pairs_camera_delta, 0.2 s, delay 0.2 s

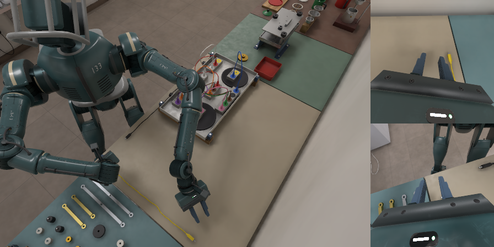R -356 154 908, -50 -4 87, 69 -62 37, 32. L 59 334 798, 35 88 32, -85 44 -28, 32. Base. Camera 924, 0 -52 -86

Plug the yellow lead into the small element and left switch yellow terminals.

R: position x=+52 y=+27 z=-2 rotation rx=+4.1 ry=+3.7 rz=+13.6 | L: position x=-40 y=+51 z=-19 rotation rx=-5.1 ry=-1.4 rz=-9.4
